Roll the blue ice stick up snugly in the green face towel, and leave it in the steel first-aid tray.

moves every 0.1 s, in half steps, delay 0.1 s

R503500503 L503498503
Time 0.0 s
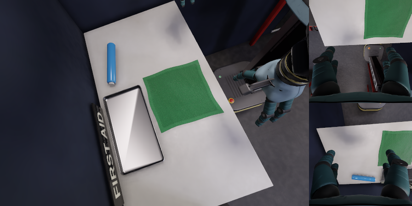C572 R516608389500600500526500403112t519434631i519566631m481566631r481434631e566565447 L557601277500600500474500597112t519566631i519434631m481434631r481566631e632562269

B503499503
B511496511
B522492523
R494502500 L494502500 B533488534
B541485542
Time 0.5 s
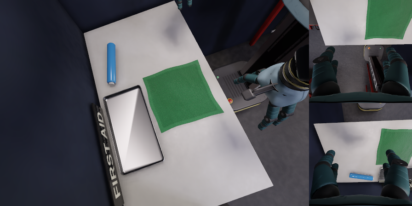C572 R511607384500600500530500405112t519434631i519566631m481566631r481434631e559565445 L556601273500600500470500595112t519566631i519434631m481434631r481566631e630562269

B547483547
B550482551
B550483551
B548484549
B542486543
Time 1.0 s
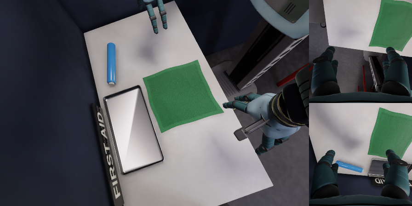C572 R486608359500600500546500411112t519434631i519566631m481566631r481434631e525565428 L549601258500600500454500589112t519566631i519434631m481434631r481566631e625562267

B534488536
B524491525
B514495514
hold
hold
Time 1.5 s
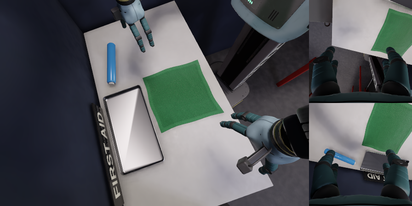C572 R474608343500600500555500416112t519434631i519566631m481566631r481434631e504565414 L548602248500600500445500584112t519566631i519434631m481434631r481566631e623562264

hold
hold
hold
hold
hold
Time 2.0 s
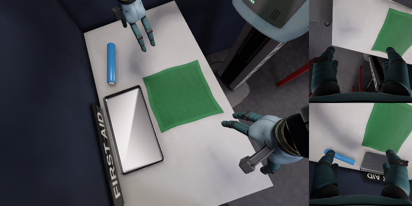C572 R475608343500600500555500416112t519434631i519566631m481566631r481434631e504565413 L548601248500600500445500584112t519566631i519434631m481434631r481566631e622562264

hold
R485516511498488504500t500506500i500494500m500494500r500506500 L511522517500524500500t500494500i500506500m500506500r500494500
R464536520497474508500t500512500i500488500m500488500r500512500 L516548532500550500500t500488500i500512500m500512500r500488500
R442558529495460513500t500512500 L521572543500572500500t500488500i500512500m500512500r500488500
R431570534494452517500t500510500i500490500m500490500r500510500 L524578549500580500500t500489500i500511500m500511500r500489500
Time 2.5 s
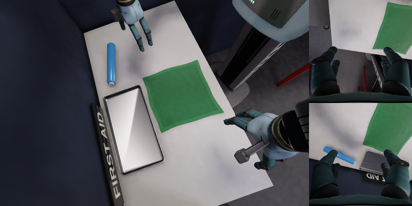C572 R472611344498600499561501421100t519442632i519558632m481558632r481442632e504566414 L550606251500600500459500591100t519558631i519441631m481441631r481559631e624563263

R426574538494448520500t500508501i500487502m500487502r500513502 L525580550500584500500t500489500i500511500m500511500r500489500e530532483
R425576540494446520500t500502500i500497500m500497500r500503500 L526580552500584500500t500497501i500504501m500504501r500496501e527530485
R423578541494446520500t500510501i500485501m500485501r500515501 L528580551500584500500t500486500i500522500m500522500r500477500e525528488
R423578541494446520500t500521499i500469497m500469497r500531497 L528580551501584499500t500496500i500503500m500503500r500496500
R422580539494446520500t500504500i500494500m500494500r500506500 L526582549503584500500t500498499i500501499m500501499
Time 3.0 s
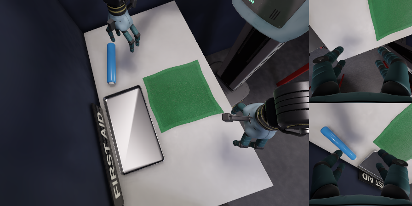C572 R458624350488599493583506445080t519451632i519548632m481548632r481452632e500573422 L554621260500600499510501600077t519547632i519453632m481453632r481547632e631570260

R422578539494446520500t500491498i500511498m500511498r500489498 L526580549503582500500t500503499i500496499m500496499r500505499
R422578539494446520500t500485499 L526580549501582501500
R422576539494446520500 L526580549500584500500
R425574540494448520500 L526582549500584500500e505524493
R428570537494450520500i500503500m500503500r500497500 L526580549500584500500e503520494
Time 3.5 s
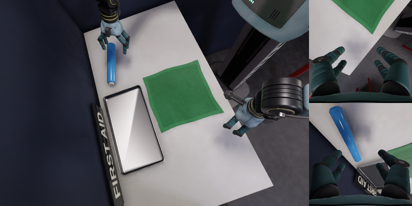C572 R442641357481597483597515479082t519450631i519548631m481548631r481452631e498583429 L559637269500600499563501577072t519544631i519456631m481456631r481544631e634577258

R435564533494456517500 L526578549501580499500
R445554529495464515500 L524572546501574499500
R464534520497476511500 L519550532501552499500
R483518511 L511526517
L505508506501510501500
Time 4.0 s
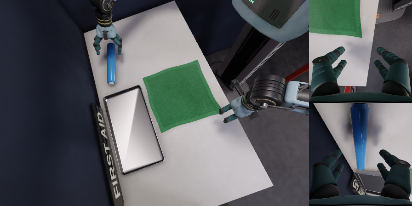C572 R428653363478594473596525508085t519449631i519551631m481551631r481449631e497591430 L563653279501600499595500532072t519544631i519456631m481456631r481544631e634581256

hold
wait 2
R501498501
hold
R504496502 L504498502
hold
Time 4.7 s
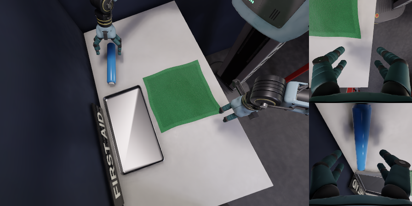C572 R428654363477593472596526509085t519449631i519551631m481551631r481449631e497592430 L563654279500600500595500530072t519544631i519456631m481456631r481544631e635582256

hold
hold
hold
R496522496499500499500t500505500i500495500m500495500r500505500
R492546488
R487566482t500505500i500495500m500495500
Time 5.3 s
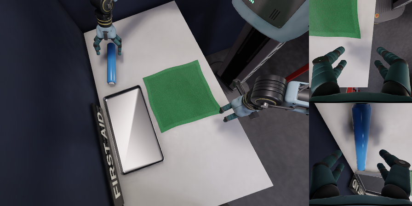C572 R428655363477593472596526508082t519451631i519549631m481549631r481451631e497592430 L564654279500600500595500530072t519544631i519456631m481456631r481544631e635582256

R485574478t500505500i500495500m500495500r500505500
R487570480500502500500t500505500i500495500m500495500r500505500
R488562484t500505500i500495500m500495500r500505500
R491550487t500505500i500495500m500495500r500505500
R493540490t500505500i500495500m500495500r500505500
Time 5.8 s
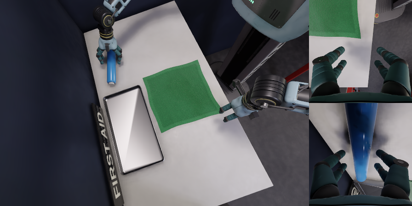C572 R424669359478593472596525508068t519459631i519542631m481542631r481457631e496599421 L564654279500600500595500530072t519544631i519456631m481456631r481544631e635582256

R496524493t500505500i500495500m500495500r500505500
Rt500505500i500495500m500495500r500505500
Rt500505500i500495500m500495500r500505500
Rt500505500i500494501m500495500r500505500 L497500500
Rt500505500m500495500r500505500
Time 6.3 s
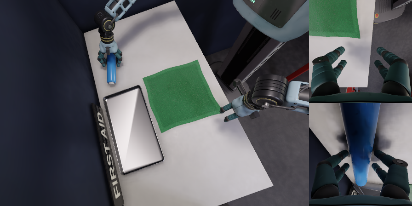C572 R424672358478594472597525508055t519466631i519537630m481536631r481464631e497603416 L564654279500600500595500530072t519544631i519456631m481456631r481544631e635582256

Rt500505500i500495501m500495500r500505500
Rt500505500i500495501m500495500r500505500
Rt500505500i500495500m500495500r500505500
Rt500499500i500495500m500499500r500505500
Rt500499500i500495500r500505500
